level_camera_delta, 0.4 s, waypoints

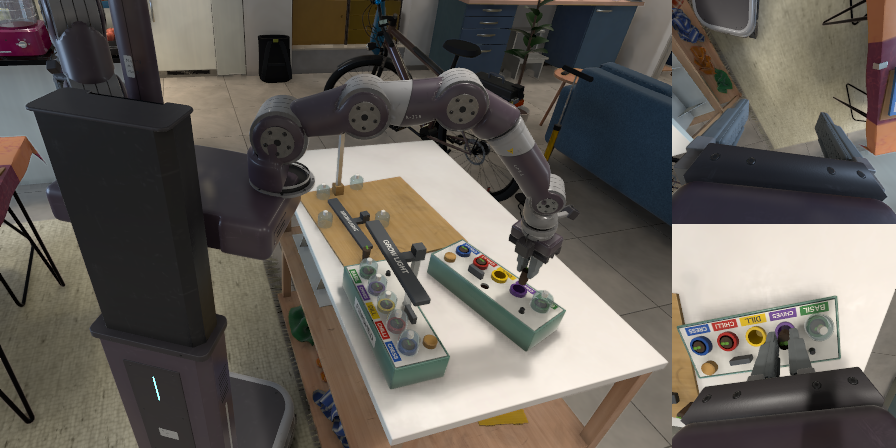R 482 664 788, 19 97 14, 58 0 -81, 17. L -654 507 1197, 0 100 0, -98 0 22, 94. Base. Camera 803, 4 58 81, 100 -6 0

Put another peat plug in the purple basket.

R500504501500501499499 L499500500500500500500
